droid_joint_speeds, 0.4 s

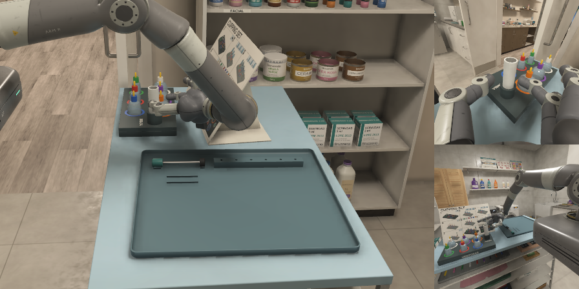R joints -2 71 9 71 3 124 -101, 514 277 116, -70 69 -18, 70 72 2, 45, tips 0 -36 176, 30 105 171, 0 33 178, -30 105 171. Torso joints 835. Base. Camera 546 -1117 703, 8 88 -46, 100 -7 3

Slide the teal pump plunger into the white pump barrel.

[-0.04, -0.32, -0.12, 0.19, -0.17, -0.36, -0.07, 0.64, 0.000, 0.000, 0.000, 0.000, 0.031, -0.023, 0.000, 0.000, 0.000, 0.000, 0.024, -0.019, 0.000, 0.000, 0.000, 0.000]
